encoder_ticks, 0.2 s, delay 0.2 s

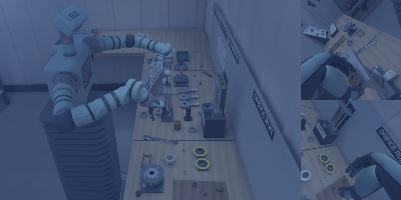R joints 51 90 -34 108 113 -76 35, 470 -349 382, -1 1 -100, 94 34 0, 31, tips 13 18 104, 20 61 105, 5 61 106. L joints 61 59 -58 81 135 -80 -38, 506 218 225, 0 1 -100, -7 100 1, 31, tips 12 -17 104, 20 -61 105, 4 -61 105. Torso joints 360. Base. Camera 518 -1330 1148, -7 82 -56, 100 5 -4
2628,3076,1664,3277,3332,1185,2450,31,13,18,104,20,61,105,5,61,106,2746,2720,1393,2969,3581,1139,1618,31,12,-17,104,20,-61,105,4,-61,105,360,0,0,2048

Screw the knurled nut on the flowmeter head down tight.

2629,3075,1663,3276,3331,1184,2450,31,12,18,105,20,61,106,5,61,106,2759,2840,1292,3231,3078,1451,2357,30,13,-19,104,20,-60,105,5,-61,105,360,0,0,2048
